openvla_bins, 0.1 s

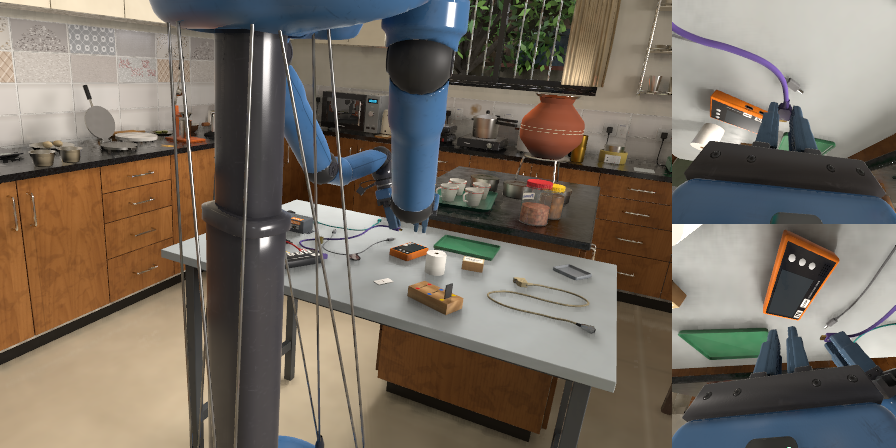R 261 9 1592, 6 74 67, -96 -13 24, 14. L 193 1 1694, 22 97 9, 44 -19 88, 19. Base. Camera 556, 6 -95 -30

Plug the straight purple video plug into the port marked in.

128 132 130 128 128 128 37 129 133 124 126 145 129 0 128 128 128
